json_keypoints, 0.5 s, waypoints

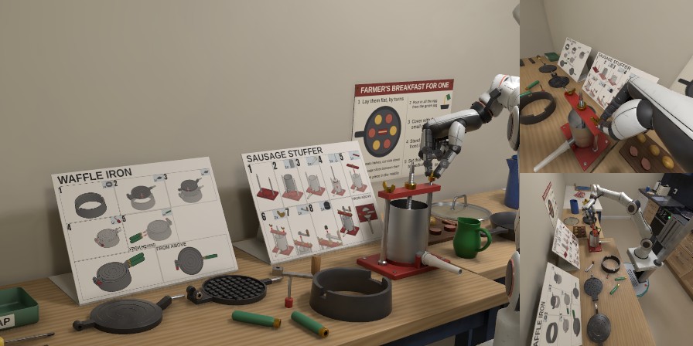R 580 -286 244, -18 45 -88, 87 48 7, 0, tips 21 54 177, 23 76 179, 9 63 94, -14 59 84, -31 58 76. Base. Camera -680 1251 691, 77 -59 -24, -60 -80 4
{"arm": {"points": [601.3, -339.7, 349.4, 571.5, -290.5, 243.6, 589.0, -280.8, 245.1], "thumb": [21.3, 54.4, 176.7], "index": [23.1, 75.6, 178.9], "middle": [9.4, 63.0, 93.8], "ring": [-13.9, 59.0, 83.5], "little": [-30.7, 57.9, 75.7]}, "base": [0.0, 0.0, 0.000]}

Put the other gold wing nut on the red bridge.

{"arm": {"points": [602.6, -338.5, 341.7, 571.6, -289.5, 236.2, 589.2, -279.8, 237.4], "thumb": [21.6, 56.0, 176.2], "index": [23.6, 74.6, 178.4], "middle": [9.4, 62.9, 93.2], "ring": [-14.0, 58.9, 83.5], "little": [-30.4, 58.3, 75.4]}}
